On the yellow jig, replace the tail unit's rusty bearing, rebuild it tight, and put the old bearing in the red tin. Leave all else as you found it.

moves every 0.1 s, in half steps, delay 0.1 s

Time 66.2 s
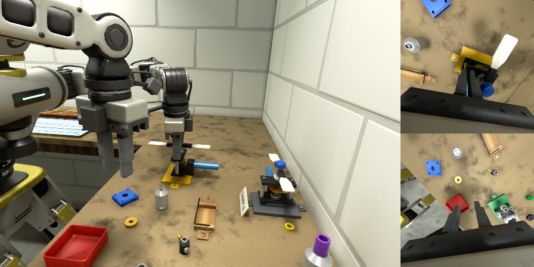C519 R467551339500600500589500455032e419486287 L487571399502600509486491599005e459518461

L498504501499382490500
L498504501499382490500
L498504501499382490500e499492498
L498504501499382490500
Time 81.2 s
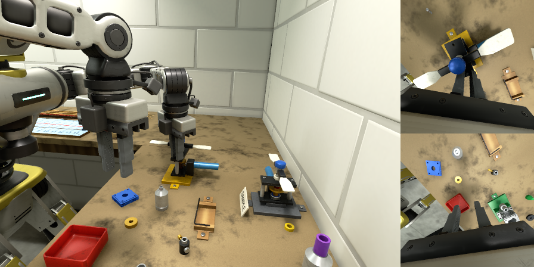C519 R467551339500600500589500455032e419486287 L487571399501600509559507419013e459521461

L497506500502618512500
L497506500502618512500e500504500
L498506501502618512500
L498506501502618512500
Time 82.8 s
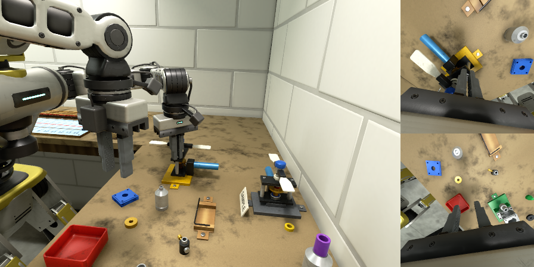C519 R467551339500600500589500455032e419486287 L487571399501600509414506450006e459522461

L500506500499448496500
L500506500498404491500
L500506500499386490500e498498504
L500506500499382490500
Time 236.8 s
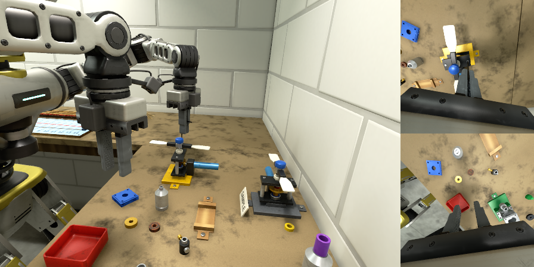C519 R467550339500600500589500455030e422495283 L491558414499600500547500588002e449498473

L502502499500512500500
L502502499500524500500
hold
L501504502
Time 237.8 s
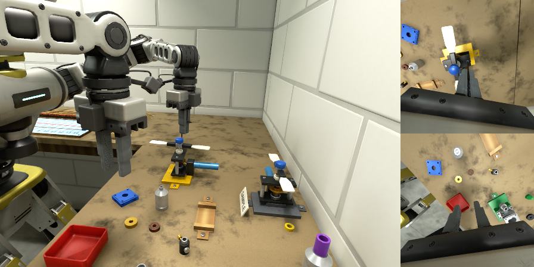C519 R467550339500600500589500455030e422495283 L491558414499600499553501585002e449498473

L500504500502476499500e497490497
hold
L502502499500504500500
L502502496500520500500
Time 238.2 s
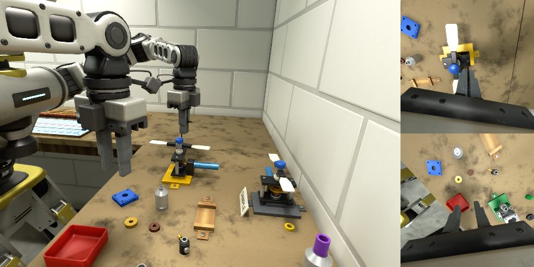C519 R467550339500600500589500455030e422495283 L491558414500600500544500590002e449497473

L502502496500528500500
L503502497499526498500
L504502499499520498500
L504502502499502498500
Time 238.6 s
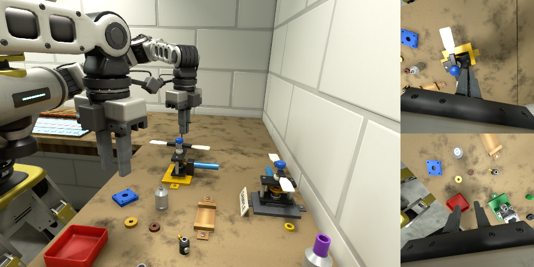C519 R467550339500600500589500455030e422495282 L491558414499600500560500580002e449498472

L505502503499484498500
L504502505499474498500
L502502506500470497500e493490504
L501502504502480499500
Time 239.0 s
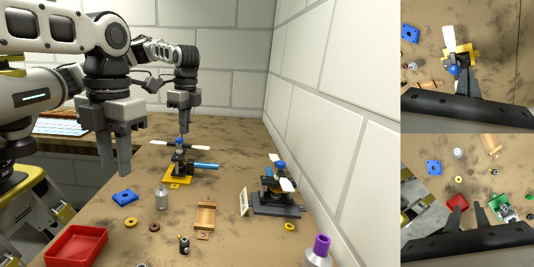C519 R467550339500600500589500455030e422495282 L491558414499600499549501587002e449498473

L500502503502494499500
L499502498502512499500
L499502498502524499500
hold
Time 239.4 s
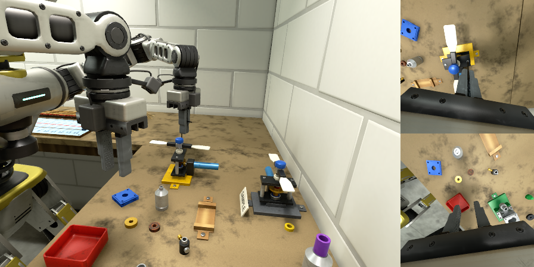C519 R467550339500600500589500455030e422495282 L491558414500600500550500587002e449497473

L503504500500502500500
L503506500
L503508500
hold
hold
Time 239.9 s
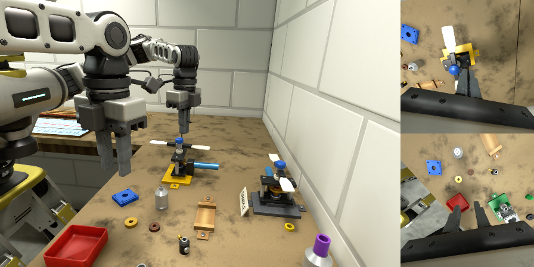C519 R467550339500600500589500455030e422495283 L491558414499600500553500585002e449498473

L499504498500516500500
L497502497500532500500
L497502497500538500500
L497502497500538500500e500500500
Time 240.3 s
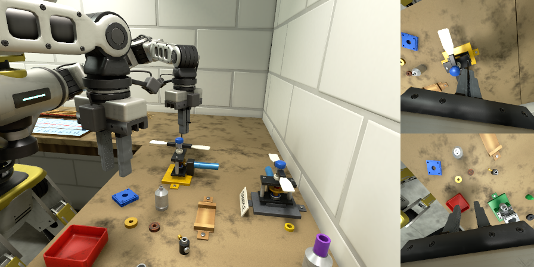C519 R467550339500600500589500455030e422495283 L490558414500600500565500576002e449499473

L497502497500538500500
L497502497500540500500
L496502498500540500500
L497502500500540500500
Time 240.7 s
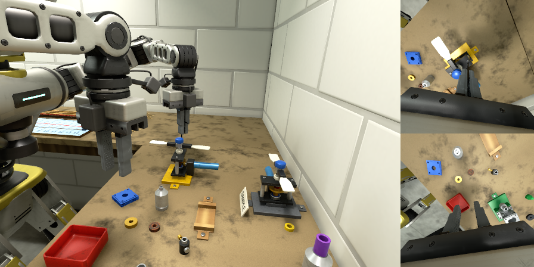C519 R467550339500600500589500455030e422495283 L490558413500600500584500554002e450499473

L497502500501540502500
L499502498501540502500
L497502500500538500500e502500499
L497502500502538499500
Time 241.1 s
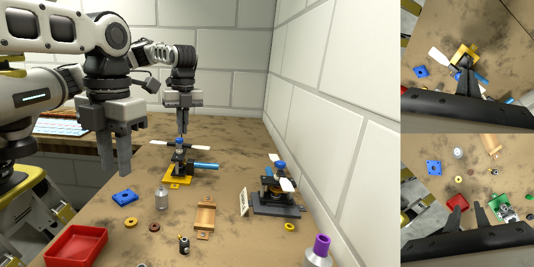C519 R467550339500600500589500455030e422495283 L489558413500600500596501528002e450501474

L497502500502540499500
L497502500503540500500
L497502500501540502500
L497502500502540499500
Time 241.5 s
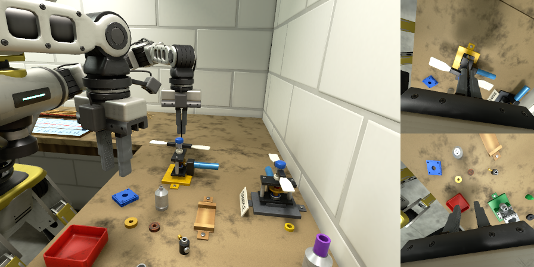C519 R467550339500600500589500455030e422495282 L489558413500600500600500500003e450502474

L497502500502540499500
L497502500503542500500e500500497
L497502500502542499500
L497502500502540499500
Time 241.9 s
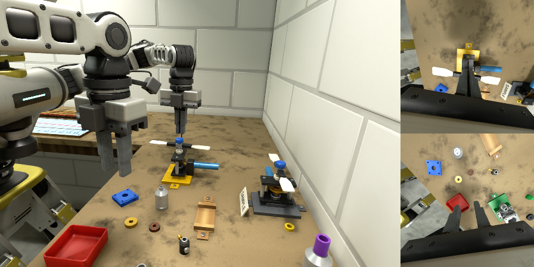C519 R467550339500600500589500455030e422495282 L488558413499600499596501471003e450503475

L497502500502540499500
L497502500502542499500
L497502500502542499500
L497502500500542497500
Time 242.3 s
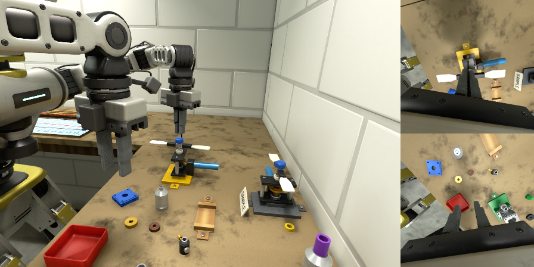C519 R467550339500600500589500455030e422495283 L487558414499600500584501446003e451504475

L498502501500542497500e498500504
L498502501500540497500
L498502501500526497500
hold
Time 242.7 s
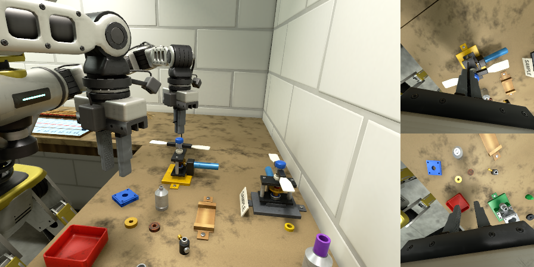C519 R467550339500600500589500455030e422495283 L487558414499600500567501426003e451505476

hold
L500500497500486497500
L500496497500470497500
L502494496499468498500
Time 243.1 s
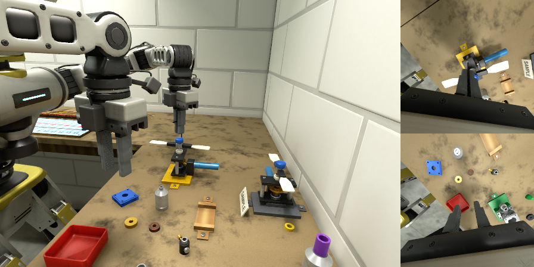C519 R467550339500600500589500455030e422495283 L487558414500600500572500431003e451505476

L502490496500470500500
L500488497500474500500e498486494
L502494499500476500500
L503496500500476500500
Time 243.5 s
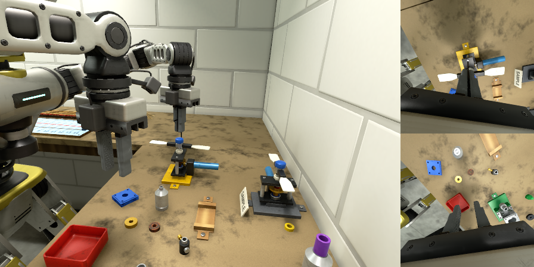C519 R467550339500600500589500455030e422495283 L487556413500600500585500448002e450503475

L503490500500478500500
L498466501500488500500
L496444501500494500500
L496438495500486500500
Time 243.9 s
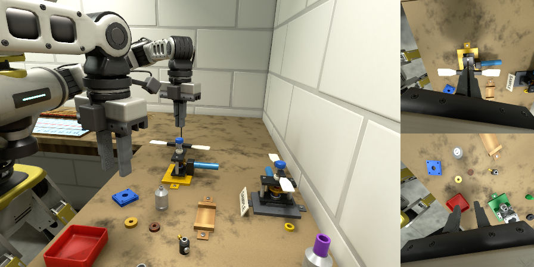C519 R467550339500600500589500455030e422495283 L488551413500600500591500459002e450501475

L498444488500472500500e493468480
L502466480500448500500e495470475
L502488472500426500500e500476469
L503498466500416500500
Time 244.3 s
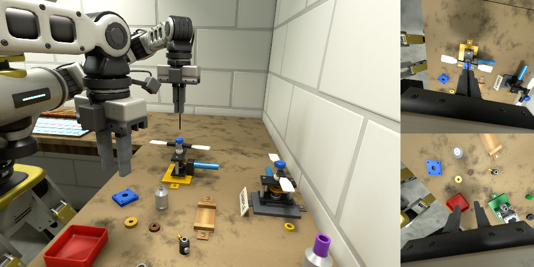C519 R467550339500600500589500455030e422495283 L487541410500600500599500489002e448495471

L504500465500414500500
L503502466500414500500
L503502466500414500500e500484466
L503508469500420500500e498482467
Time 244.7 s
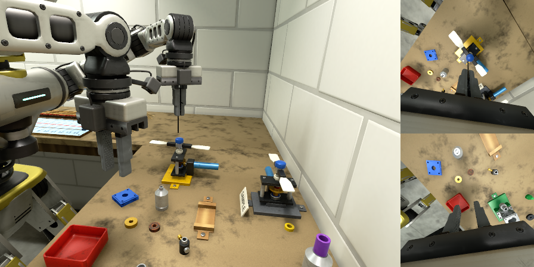C519 R467550339500600500589500455030e422495283 L488541402500600500586500552002e449492464

L502520475500430500500e501492476
L503544485500458500500e507508489
L502562493e511520501
L500558497e511522507
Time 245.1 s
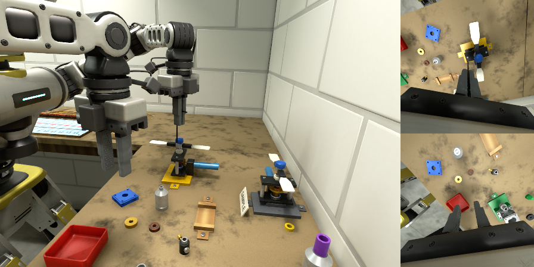C519 R467550339500600500589500455030e422495283 L489548398500600501557500582002e450491458

L500542500e507516505
L498522501
hold
hold
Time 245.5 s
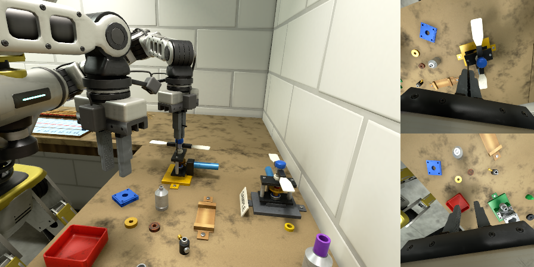C519 R467550339500600500589500455030e422495282 L488556398500600500558500582002e451494459

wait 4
L502502499
hold
L500504500
L500506500
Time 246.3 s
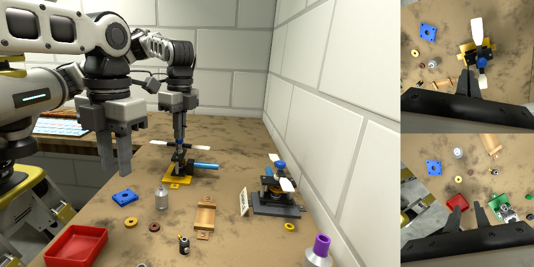C519 R467550339500600500589500455030e422495283 L489556397500600500558500582002e451494459

L501506502500498500500
L500506500
L500508500
L500508500
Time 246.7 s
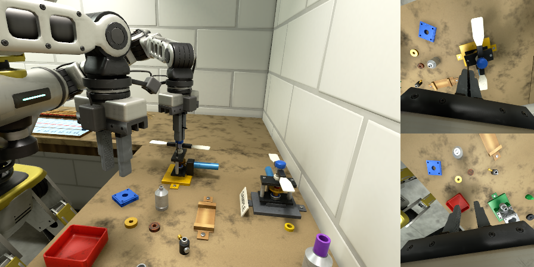C519 R467550339500600500589500455030e422495283 L489557398500600501557500582002e452495459

hold
hold
L500502500499516498500
L499502498499532498500
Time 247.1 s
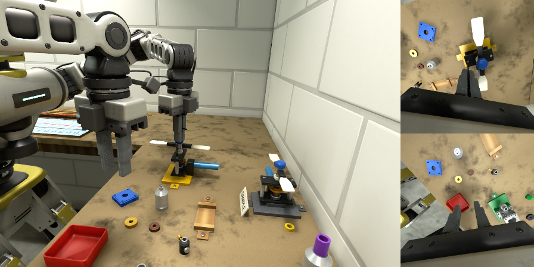C519 R467550339500600500589500455030e422495283 L489558398500600501558500581002e452495459

L499502498500538500500
L499502498500540500500
L499502498500540500500e501504502
L499502498500540500500
